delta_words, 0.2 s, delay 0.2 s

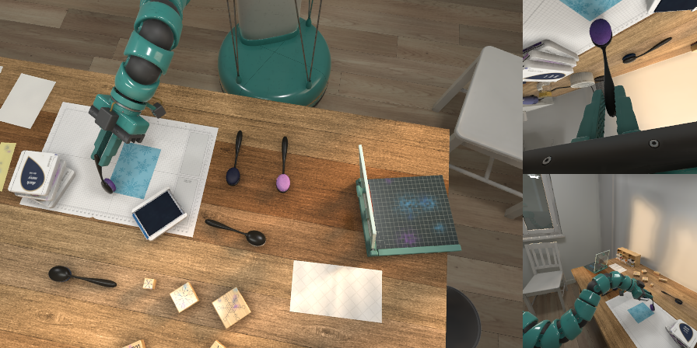R -343 710 290, -52 55 -66, 78 0 -62, 14. Camera 848, -1 94 33, 100 1 0

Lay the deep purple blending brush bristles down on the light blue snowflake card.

R right 8 down 11 away 10 close 1
